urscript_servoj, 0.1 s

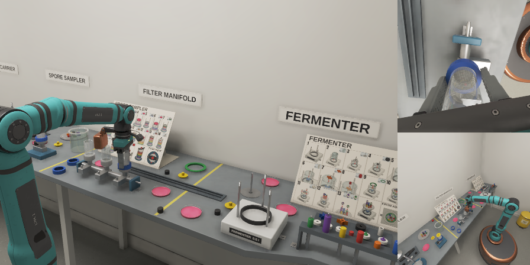R joints -26 -11 115 0 75 -103, 491 211 113, 0 0 -100, -77 -64 0, 59. Base. Camera -167 -1050 745, 62 72 -33, 76 -64 3
servoj([-0.4563, -0.1851, 2.0107, 0.0012, 1.3143, -1.8046])
rq_move(119)
set_base([0.000, 0.000, 0.0000])

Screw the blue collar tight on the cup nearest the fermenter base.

servoj([-0.4559, -0.1847, 2.0106, 0.0011, 1.3141, -1.1594])
rq_move(142)
set_base([0.000, 0.000, -0.0003])
